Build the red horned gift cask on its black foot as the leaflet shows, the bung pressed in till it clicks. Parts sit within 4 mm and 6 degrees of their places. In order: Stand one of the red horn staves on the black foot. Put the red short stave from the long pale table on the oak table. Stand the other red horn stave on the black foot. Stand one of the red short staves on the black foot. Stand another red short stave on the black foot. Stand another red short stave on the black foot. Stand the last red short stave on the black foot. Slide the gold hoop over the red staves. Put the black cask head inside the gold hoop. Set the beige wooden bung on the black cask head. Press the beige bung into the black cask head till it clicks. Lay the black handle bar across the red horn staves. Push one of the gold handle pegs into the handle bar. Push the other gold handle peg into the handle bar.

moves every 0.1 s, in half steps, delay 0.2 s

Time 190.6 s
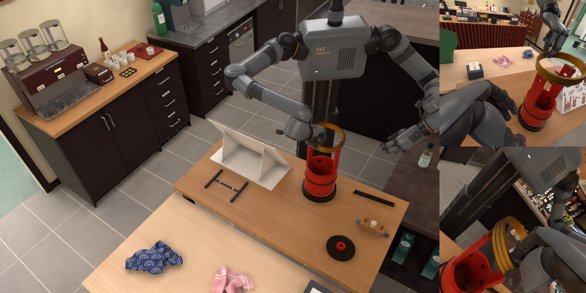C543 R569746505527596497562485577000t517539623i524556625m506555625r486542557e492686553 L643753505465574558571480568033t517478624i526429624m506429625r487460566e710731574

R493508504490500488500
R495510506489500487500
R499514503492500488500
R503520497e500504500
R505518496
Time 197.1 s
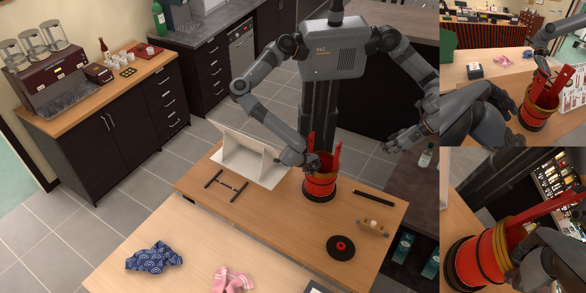C543 R569789505534593484561492579000t517538623i524555624m506555625r486542557e495704554 L643753505465574558571480568033t517478624i526429624m506429625r487460566e710731574

R498508501
R501510502
R501512502
hold
hold
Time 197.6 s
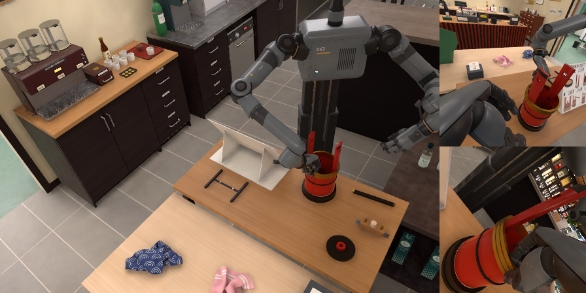C543 R569790505535592485561489579000t517538623i524555624m506555625r486542557e496705554 L643753506465574558571480568033t517478624i526429624m506429625r487460566e710731574

R498514501t502514495i499491496m500492496
Rt500501500i500500501m500499500
Rt500499500i500501500m500501500
Rt500499500i500502500m500502500
Rt500499499i500503499m500502499
Rt500499499i500505500m500503499
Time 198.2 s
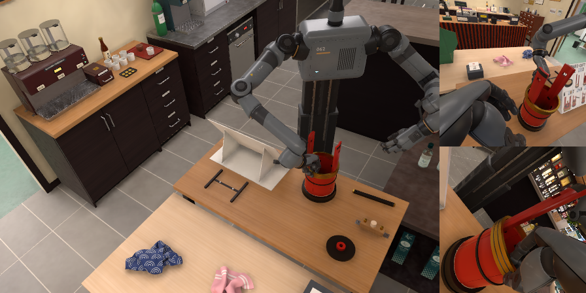C543 R569790505535592485561489578004t517535624i524555624m506556625r486542557e497705554 L643753506465574558571480568033t517478624i526429624m506429625r487460566e710731574

Rt500493500i501512501m500509500r500499504
Rt500487500i502518502m500512500r500499505
Rt500490500i502520502m500510500r500499505
Rt500495500i502519502r500499505
Ri501516501r500499505
